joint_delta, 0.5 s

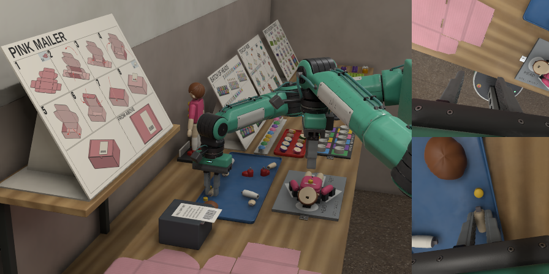R joints 79 7 -83 61 78 -89 -22, 700 9 17, -1 0 -100, 97 -24 -1, 16. L joints 108 65 -84 124 109 -104 -117, 436 295 256, -1 0 -100, 1 -100 0, 54. Torso joints 553. Base. Camera 538 1589 773, 11 -93 -34, -99 -12 1

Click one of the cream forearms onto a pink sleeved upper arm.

R509531513582506471563485 L500500500500500500501500
